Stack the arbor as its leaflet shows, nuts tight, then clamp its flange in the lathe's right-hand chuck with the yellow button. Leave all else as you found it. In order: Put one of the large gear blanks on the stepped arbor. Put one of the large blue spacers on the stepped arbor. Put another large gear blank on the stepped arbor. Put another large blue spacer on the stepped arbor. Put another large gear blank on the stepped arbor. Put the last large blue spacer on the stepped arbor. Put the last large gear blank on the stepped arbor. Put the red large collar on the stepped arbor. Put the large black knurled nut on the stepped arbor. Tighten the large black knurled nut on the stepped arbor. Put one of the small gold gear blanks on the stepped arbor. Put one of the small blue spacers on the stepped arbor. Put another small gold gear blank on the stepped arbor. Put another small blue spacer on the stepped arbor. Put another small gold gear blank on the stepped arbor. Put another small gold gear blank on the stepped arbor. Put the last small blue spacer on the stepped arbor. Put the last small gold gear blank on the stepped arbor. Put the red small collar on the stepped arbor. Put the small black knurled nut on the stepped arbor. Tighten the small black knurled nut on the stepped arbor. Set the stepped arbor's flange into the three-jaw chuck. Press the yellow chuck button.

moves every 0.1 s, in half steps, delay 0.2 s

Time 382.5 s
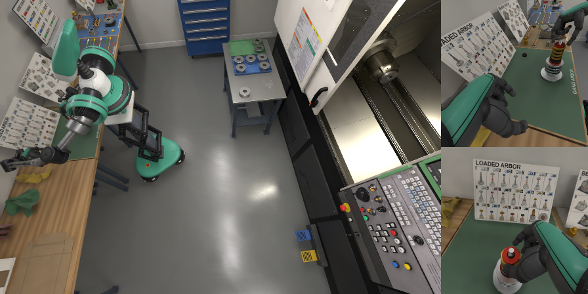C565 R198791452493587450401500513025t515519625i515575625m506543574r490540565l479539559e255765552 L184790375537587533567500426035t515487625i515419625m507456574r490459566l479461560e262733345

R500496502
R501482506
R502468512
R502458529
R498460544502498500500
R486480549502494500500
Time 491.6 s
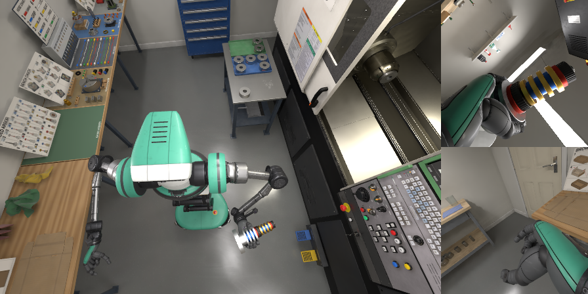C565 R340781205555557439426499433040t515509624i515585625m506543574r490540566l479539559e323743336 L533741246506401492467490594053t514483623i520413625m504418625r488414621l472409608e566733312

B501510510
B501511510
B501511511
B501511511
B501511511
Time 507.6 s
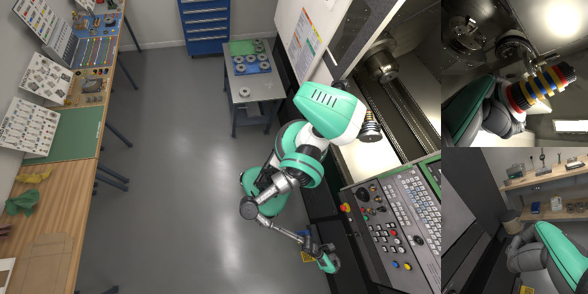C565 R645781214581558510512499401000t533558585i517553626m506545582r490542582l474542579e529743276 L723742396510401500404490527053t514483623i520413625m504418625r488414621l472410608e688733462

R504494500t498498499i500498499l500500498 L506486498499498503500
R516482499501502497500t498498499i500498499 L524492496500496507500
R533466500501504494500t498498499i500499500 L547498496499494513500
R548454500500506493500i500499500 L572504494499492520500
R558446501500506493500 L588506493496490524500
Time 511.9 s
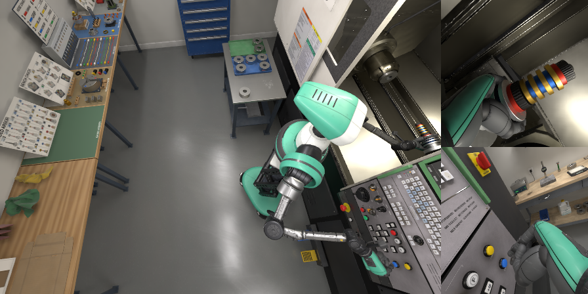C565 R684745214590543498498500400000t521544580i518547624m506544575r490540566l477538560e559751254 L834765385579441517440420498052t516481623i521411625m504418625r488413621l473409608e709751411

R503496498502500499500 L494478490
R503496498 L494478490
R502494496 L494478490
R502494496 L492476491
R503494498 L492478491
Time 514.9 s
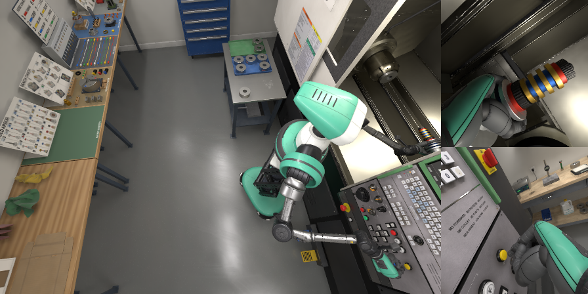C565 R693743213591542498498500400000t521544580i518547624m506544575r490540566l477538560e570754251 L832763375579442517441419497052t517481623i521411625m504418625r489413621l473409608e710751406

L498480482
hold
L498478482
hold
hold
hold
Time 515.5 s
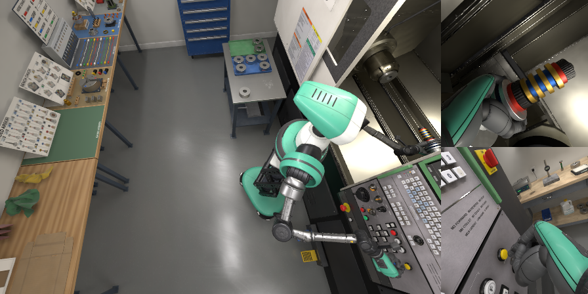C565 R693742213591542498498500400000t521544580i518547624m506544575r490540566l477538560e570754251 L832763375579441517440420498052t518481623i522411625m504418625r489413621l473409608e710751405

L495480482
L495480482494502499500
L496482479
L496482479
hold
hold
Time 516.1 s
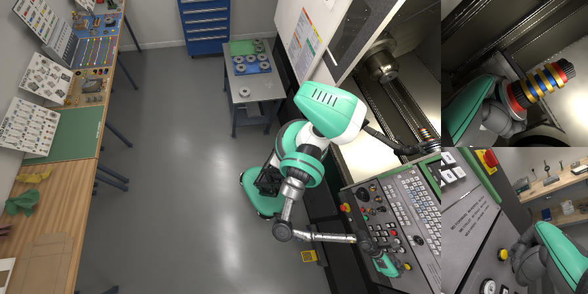C565 R693742213591542498498500400000t521544580i518547624m506544575r490540566l477538560e570754251 L832763375578440517440420498052t518481623i522411625m504418625r489413621l473410608e710751405

hold
hold
L496480479494500502500
hold
hold
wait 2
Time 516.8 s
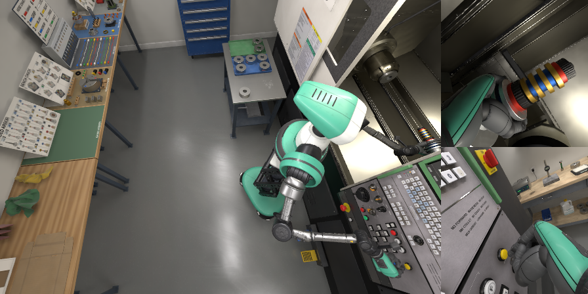C565 R693742214591542498498500400000t521544580i518547624m506544575r490540566l477538560e570754251 L832763375578441518440420498052t518481623i522411625m504418625r489413621l473410608e710751404

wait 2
L495480482
L496480483
L499478487
L501476490497502502500
L503474491499504503500
L503474491499504503500
L503476491
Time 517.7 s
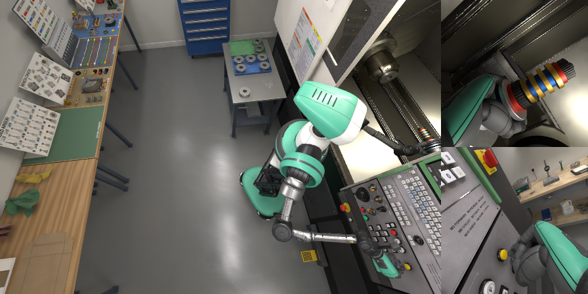C565 R693742213591542498498500400000t521544580i518547624m506544575r490540566l477538560e570754251 L832763375579441517440420498052t518481623i522411625m504418625r489413621l473410608e710751405

L501478490
hold
hold
hold
hold
L499480491
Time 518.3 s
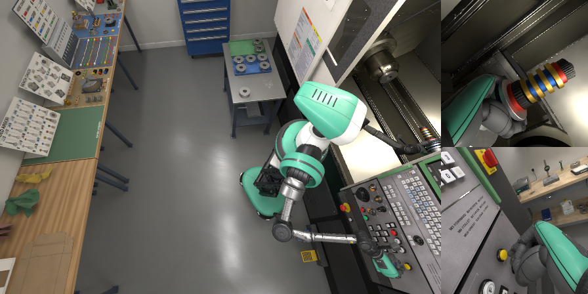C565 R693743213591542498498500400000t521544580i518547624m506544575r490540566l477538560e570754251 L833762375580441515441419498052t518481623i521411625m504418625r489413621l473410608e710751405

hold
L499482491
L499482491
L498482494
hold
L498482497
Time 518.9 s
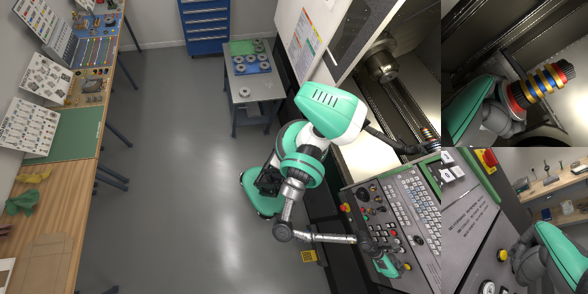C565 R693743213590543498498500400000t521544580i518547624m506544575r490540566l477538560e570754251 L834762375579441515441419498052t517481623i521411625m504418625r488413621l473409608e710750404

hold
L500482496
hold
L499482498
L499482498
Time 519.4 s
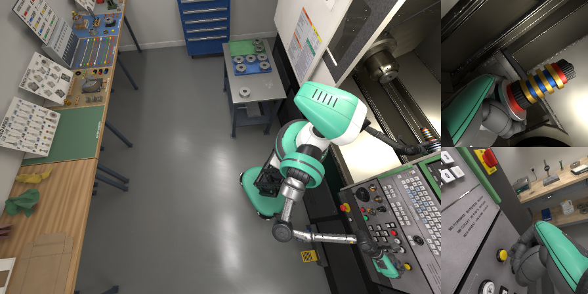C565 R693743213591542498498500400000t521544580i518547624m506544575r490540566l477538560e570754251 L834762374579441515441420499052t517481623i521411625m504418625r488413621l473409608e710750403

hold
L499482498
L500482500
hold
hold
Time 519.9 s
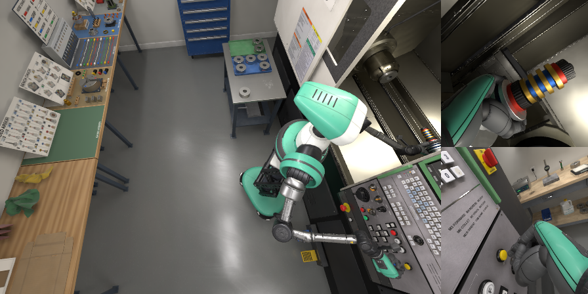C565 R693743213591542498498500400000t521544580i518547624m506544575r490540566l477538560e570754251 L835762374579441515441420499052t517481623i521411625m504418625r488413621l473409608e710750402

hold
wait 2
L496480500
L496478500
L493476500
hold
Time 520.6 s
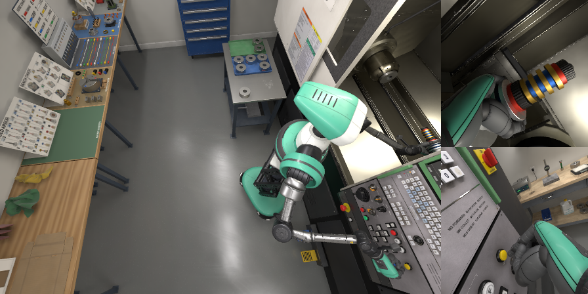C565 R693743213590543498498500400000t521544580i518547624m506544575r490540566l477538560e570754251 L835762374579441515441420499052t516481623i521411625m504418625r488413621l473409608e710750402

L496476500
L494482502
hold
L494482502497500502500
hold
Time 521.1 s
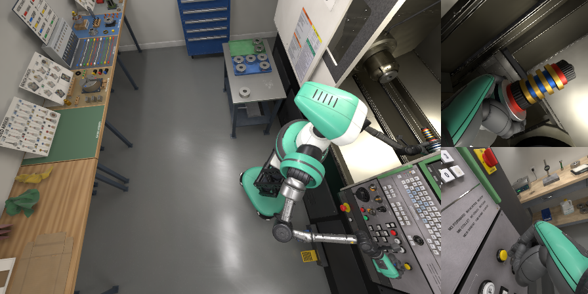C565 R693743213590543498498500400000t521544580i518547624m506544575r490540566l477538560e570754251 L835762374579441515441420498052t516481623i521411625m504418625r488412621l473409608e710750403

hold
hold
L497484495
L497484492
L499482487
L497480485
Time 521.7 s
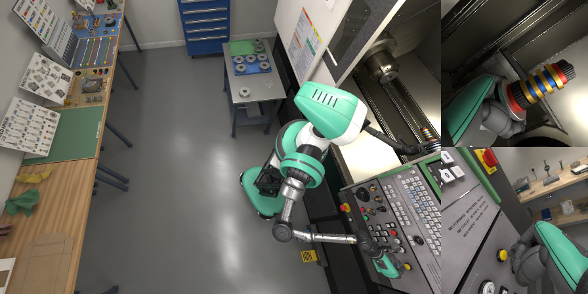C565 R693743213590543498498500400000t521544580i518547624m506544575r490540566l477538560e570754251 L834762375579441515441419498052t516481623i521411625m504418625r488412621l473409608e710750403

L498480482
L497482485
L496482486
L497482488
L499480487
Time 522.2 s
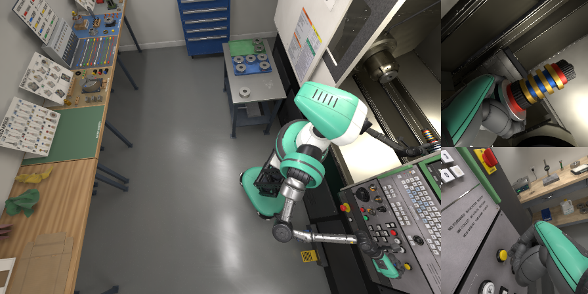C565 R693743213590543498498500400000t521544580i518547624m506544575r490540566l477538560e570754251 L835762371579441515441419498052t516481623i521411625m504418625r488412621l473409608e710750400

L497480485
L497480485
L497480485
L499480487
L497480488
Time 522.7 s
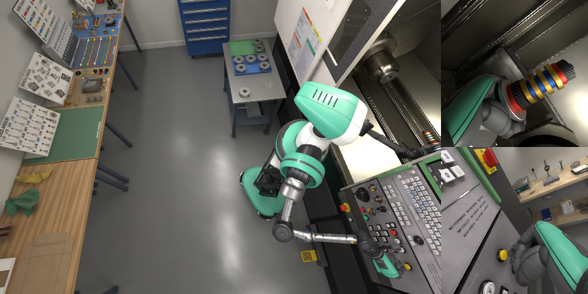C565 R693743213590543498498500400000t521544580i518547624m506544575r490540566l477538560e570754251 L835762369579441515441419498052t516481623i521411625m504418625r488412621l473409608e711749396

L497480488
L497480488
L497480485
L498480482
L497480481
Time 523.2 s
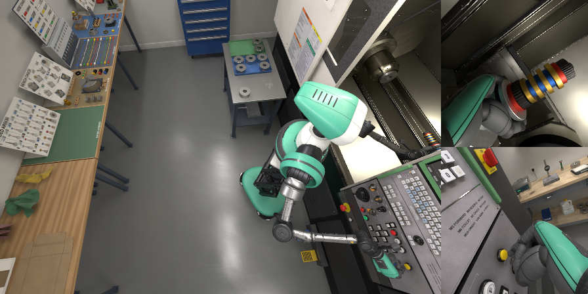C565 R693743213590543498498500400000t521544580i518547624m506544575r490540566l477538560e570754251 L835762367579441516441419498052t517481623i521411625m504418625r488412621l473409608e711747393

L498478478
L498478475
L496482498 B500500500
hold
hold
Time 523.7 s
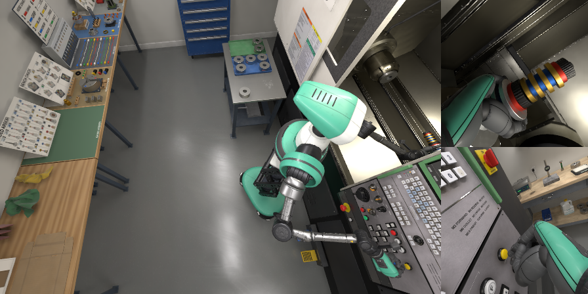C565 R693742214591542498498500400000t521544580i518547624m506544575r490540566l477538560e570754251 L836762366580441515441419498052t519481623i522410625m504418625r489413621l473410608e711746390

hold
hold
L496480493498500501500
hold
L496478491
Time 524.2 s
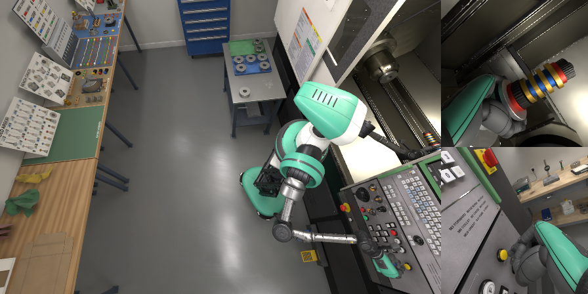C565 R693743213591542498498500400000t521544580i518547624m506544575r490540566l477538560e570754251 L835763366580441515441419498052t518481623i521410625m504418625r488413621l473409608e711747392

L497478488
L498480485
L499480484
L499480484
L498480482
hold
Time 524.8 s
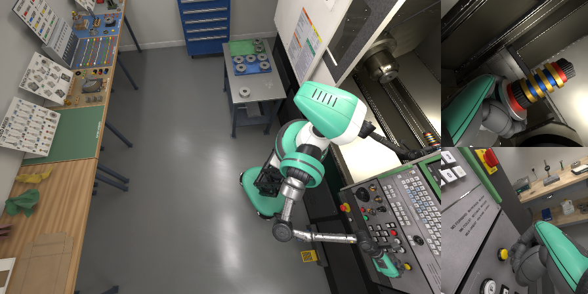C565 R693742214591542498498500400000t521544580i518547624m506544575r490540566l477538560e570754251 L836762366579441515441419498052t518481623i521410625m504418625r488413621l473409608e711746390

hold
R494500494
R499502491 L498480482
R502502492 L499480479
R505502492
R506500494
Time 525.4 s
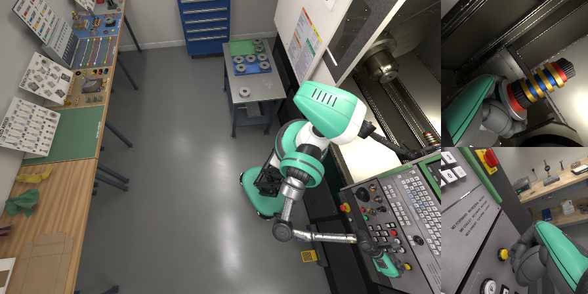C565 R693742213591542498498500400000t521544580i518547624m506544575r490540566l477538560e571754251 L836762366579441515441419498052t519481623i522410625m504418625r488413621l473410608e711746390

R507500496
R505500497
R505500497
R508502497i499500500
R511502498i499501500
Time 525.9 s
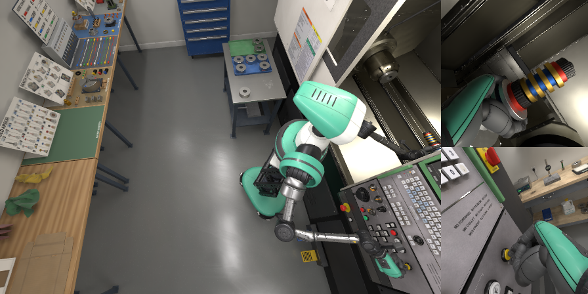C565 R696742213591542498498500400000t521544580i518548624m506544575r490540566l477538560e574755251 L836762366580441515441419497052t519481623i522410625m504418625r489413621l473410608e711745389

R492502495
Ri499502501
R494502494i499503501
hold
hold
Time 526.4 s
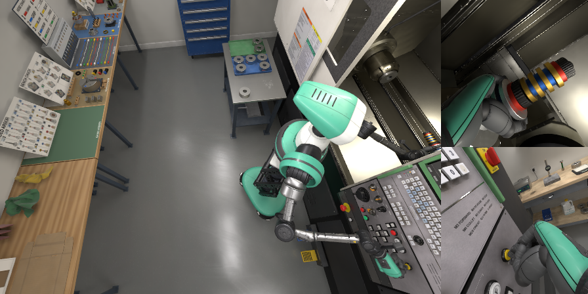C565 R696743213591542498498500400000t521544580i517546624m506544575r490540566l477538560e574755251 L836762366579441515441419497052t519481623i522410625m504418625r489413621l473410608e711745389

hold
R481500493i499503501
R465500489
R446502487
R442502487500502500500i500499500
R459500491
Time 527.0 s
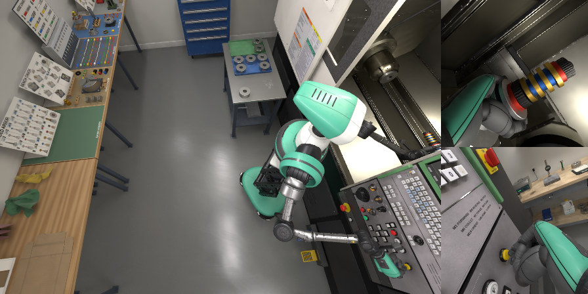C565 R694742213591542498498500400000t521544580i517550625m506544575r490540566l477538560e571754251 L836762366580441515441419497052t519481623i522410625m504418625r489413621l473410608e711745389

R481500493i500498499
Ri500499500
hold
hold
hold
R495502492
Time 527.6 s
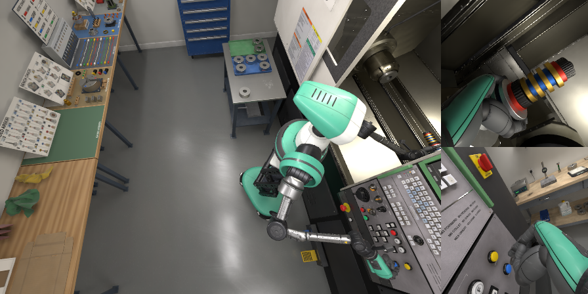C565 R686742212590543497497500400000t521544580i517548625m506544575r490540566l477538560e564752252 L836762366580441515441419497052t519481623i522410625m504418625r489413621l473410608e711745389

R495504489
hold
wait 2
L498480485
L496480490
L495480496
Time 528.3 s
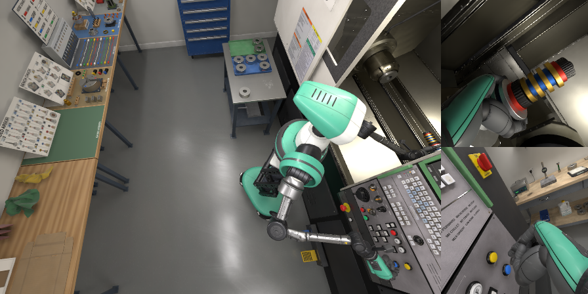C565 R687743211590543497497500400000t521544580i517548625m506544575r490540566l477538560e564752252 L836762366580441515441419497052t519481623i522410625m504418625r489413621l473410608e711745389

L496480500
L495480503
L494480506
L494480506
L494480506
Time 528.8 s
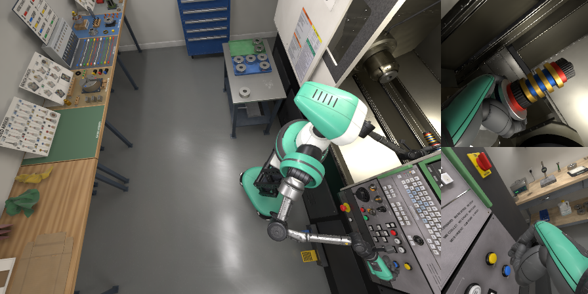C565 R687743211590543497497500400000t521544580i517548625m506544575r490540566l477538560e564752252 L836762366580441515441419498052t518480623i521410625m504418625r488413621l473409608e711747393

hold
hold
L495480510
L496480512
L496480517
L497480518
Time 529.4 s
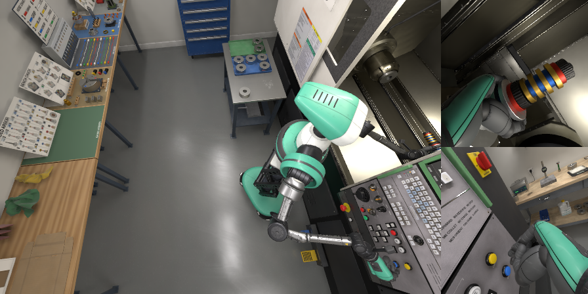C565 R687744210590543497497500400000t521544580i517548625m506544575r490540566l477538560e564752252 L836762367579441515441420499052t517480623i521410624m504418625r488412621l472409608e711748394

hold
L497480518
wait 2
R475506506500498500500 L495492515502500499500t501487498i500509501m500501500r500503500l500502501
R462518508 L496496512t501500500i501500500m501500500r500501500l501500500
R448532507499496503500e449486516 L496500509t500501500i500499500m500499500r500499500l500499500
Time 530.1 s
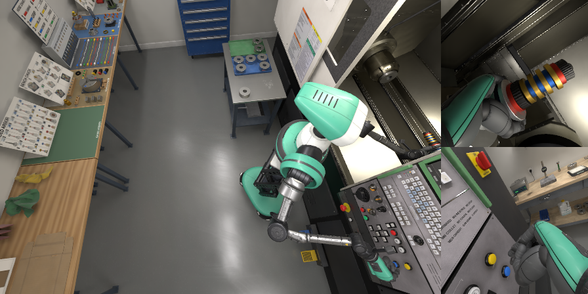C565 R687744210590543497497500400000t521544580i517548625m506544575r490540566l477538560e564752252 L836762367579441515441420499052t516480623i520410624m503418625r488412621l472409608e711748394

R442540506499494506500e443486522 L499502506t500501500i500499500m500498500r500498500l500499500
R439546506500492507500e441492531 L497504507t500501500i500500501m500497500r500498500l501500500
R439548505500494507500e445500537 L495506508t500501500i500499501m500497500r500498500l501499500
R439550505499494506500e448500541 L493508507t500513501i501495501m500491500r500494500l501497498
R439550505499494506500 L487512506t499522500i501494501m500487500r501489500l500492496
